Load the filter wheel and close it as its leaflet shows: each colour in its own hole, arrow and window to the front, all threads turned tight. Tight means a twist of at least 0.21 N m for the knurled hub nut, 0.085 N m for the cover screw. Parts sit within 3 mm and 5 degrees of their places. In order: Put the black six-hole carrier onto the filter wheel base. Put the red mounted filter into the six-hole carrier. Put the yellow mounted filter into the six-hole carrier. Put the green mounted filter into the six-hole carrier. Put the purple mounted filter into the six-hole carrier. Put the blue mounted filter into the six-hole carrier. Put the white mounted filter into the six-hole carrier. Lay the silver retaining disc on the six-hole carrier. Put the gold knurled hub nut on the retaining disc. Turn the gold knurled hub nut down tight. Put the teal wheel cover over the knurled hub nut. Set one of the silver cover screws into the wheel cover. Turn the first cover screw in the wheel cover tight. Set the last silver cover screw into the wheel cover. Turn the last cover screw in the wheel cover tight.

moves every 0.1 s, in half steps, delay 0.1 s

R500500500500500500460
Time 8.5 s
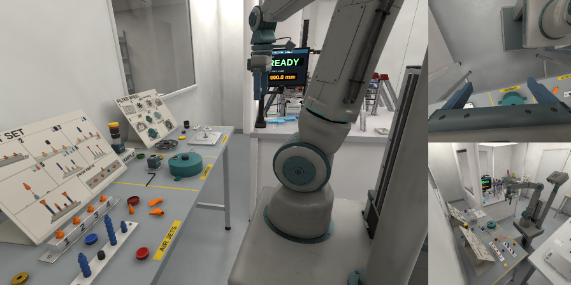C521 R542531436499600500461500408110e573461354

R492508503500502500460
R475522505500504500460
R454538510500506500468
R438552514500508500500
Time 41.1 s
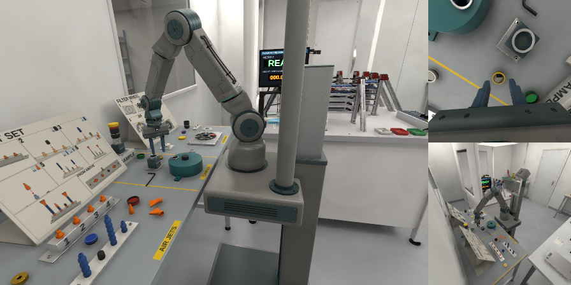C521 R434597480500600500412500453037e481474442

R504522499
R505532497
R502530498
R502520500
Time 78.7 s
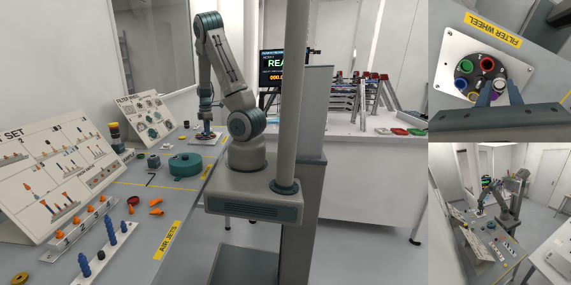C521 R489594531500600501527501404029e500470473

R502524500
R502526500
R500518498
R500508498
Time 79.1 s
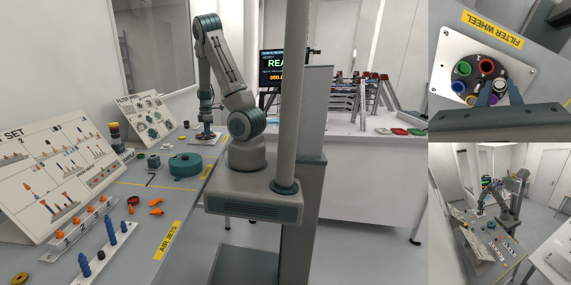C521 R490598531500600501527501404029e499472476

hold
hold
R500500500500500500510
R500500500500500500505
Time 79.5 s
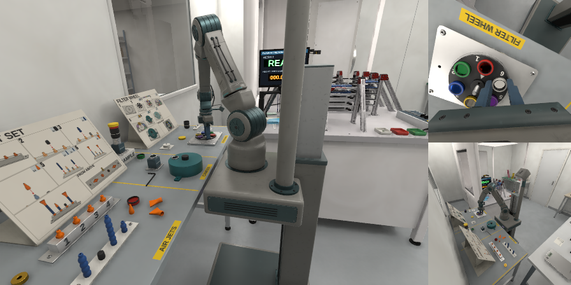C521 R490599531500600501527501404033e499472476

R500496500
R500480500
R500460500
R500444500
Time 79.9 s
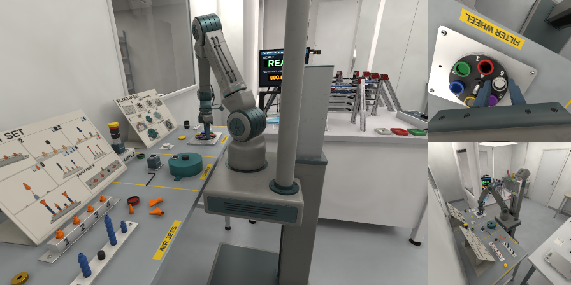C521 R490596531500600501528501404034e500471473

R501440504
R501458524500508500500
R497484548500518500500
R496502576498536500500
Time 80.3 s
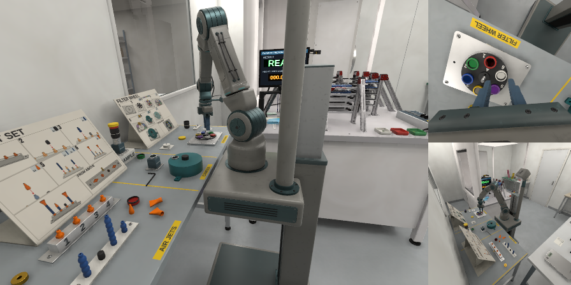C521 R490586534499600501523501403034e502469471

R497508594498554500500
R498512599500568500500e451550562
R497514594500572500500e452554558
R498514589500574500500e458558557
